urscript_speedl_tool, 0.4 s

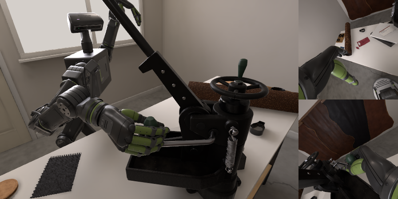R 18 233 313, 91 33 24, 25 -1 -97, 6, tips 15 37 124, 21 60 126, 4 56 125, -13 65 123, -29 66 110. L -116 33 974, 0 100 0, -100 0 7, 96, tips 15 12 123, 21 -106 124, 4 -106 125, -13 -107 122, -28 -104 102. Camera 555, -2 45 89, 100 4 0

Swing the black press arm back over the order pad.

speedl(in_tool([0.005, -0.145, 0.011, -0.41, -0.01, 0.14]), a=5) # right
rq_move(247) # right
set_thumb([0.000, 0.000, 0.000]) # right
set_index([-0.002, -0.007, -0.002]) # right
set_middle([0.000, 0.000, 0.000]) # right
set_ring([-0.002, -0.009, -0.004]) # right
set_little([0.000, -0.008, -0.002]) # right
speedl(in_tool([-0.005, 0.005, -0.001, 0.00, 0.00, 0.00]), a=5) # left
rq_move(0) # left
set_thumb([0.000, 0.000, 0.000]) # left
set_index([0.000, 0.000, 0.000]) # left
set_middle([0.000, 0.000, 0.000]) # left
set_ring([0.000, 0.000, 0.000]) # left
set_little([0.000, 0.000, 0.000]) # left
